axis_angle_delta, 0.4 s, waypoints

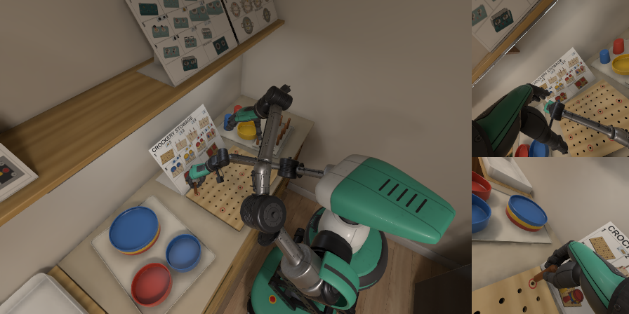R 652 87 993, 12 10 -99, 74 65 16, 7, tips 16 38 125, 21 60 126, 2 62 126, -10 40 66, -21 39 59. L 485 -59 1326, 0 0 -100, -100 0 0, 96, tips 15 12 123, 21 -106 124, 4 -106 125, -13 -107 122, -28 -104 102. Base. Camera 190 495 1895, 34 -56 -75, -83 -55 4

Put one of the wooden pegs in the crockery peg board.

right position: 0.0 -0.4 -0.5; rotation: -0.61 0.79 -0.01 1.5; gripper: 0.0; thumb: -0.1 1.7 -0.6; index: -0.1 -0.7 -0.2; middle: 0.2 -0.9 -0.4; ring: 0.0 0.0 0.0; little: 0.0 0.0 0.0
left position: 0.0 0.0 0.0
base: 0.0 0.0 0.0
